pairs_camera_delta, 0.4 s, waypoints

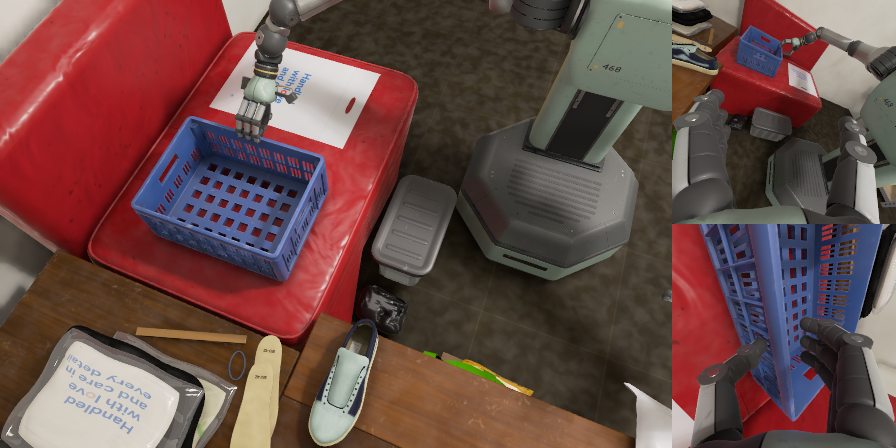R -210 -235 1264, -23 89 38, -32 30 -90, 38, tips 0 -29 144, 23 26 147, 0 27 147, -23 27 147. L 606 56 836, -81 -30 50, 37 -93 3, 126, tips 0 76 145, 23 -74 147, 0 -74 147, -23 -74 147. Camera 1596, -5 -45 -89

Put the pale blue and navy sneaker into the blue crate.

R: position x=+12 y=-17 z=-74 rotation rx=-0.5 ry=+3.3 rz=+1.4 grip=+36 thumb thumb_x=+0 thumb_y=-19 thumb_z=+1 index index_x=+0 index_y=+19 index_z=+0 middle middle_x=+0 middle_y=+20 middle_z=+0 ring ring_x=+0 ring_y=+19 ring_z=+0 | L: position x=+0 y=+0 z=+0 rotation rx=+0.0 ry=-0.1 rz=+0.0
